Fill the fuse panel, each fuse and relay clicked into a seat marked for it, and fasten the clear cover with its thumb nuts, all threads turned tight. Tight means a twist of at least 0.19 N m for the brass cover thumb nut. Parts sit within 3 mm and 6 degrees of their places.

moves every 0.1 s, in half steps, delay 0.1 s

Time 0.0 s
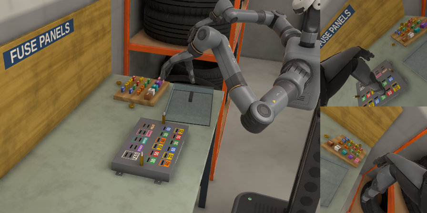C528 R563649736501600500406501534096t517487622i529606624m506607625r482607621e668621763 L529647604500600501594500466096t517513622i529394623m506393625r482393621e594650533

hold
R500496500 L500496500
R500488500e500488500 L500488500e500488500
R500476500e500474500 L500476500e500476500
R502464500e500464500 L502466500e500466500
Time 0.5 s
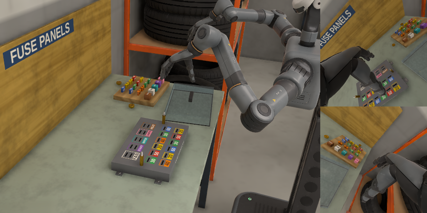C528 R563647736501600500406501534096t517487622i529606624m506607625r482607621e668620763 L529645604500600501594500466096t517513622i529394623m506393625r482393621e594649533

R502456500e500462500 L502456500e498460500
R500454500e498462500 L500452500e496458501
R500458500e498462500 L500458500e498460500
R500462500e500462500 L500464500e500462500
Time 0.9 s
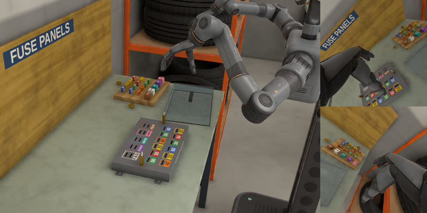C528 R563637736500600500406500534096t517487622i529606624m506607625r482607621e668612763 L529635604500600501594500466096t517513622i529394623m506393625r482393621e593641533

R500462500e500462500 L500462500e500462500
R500462500e500462500 L500462500e500462500
R500460500e500462500 L500460500e500462500
R500462500e500462500 L500462500e500464500
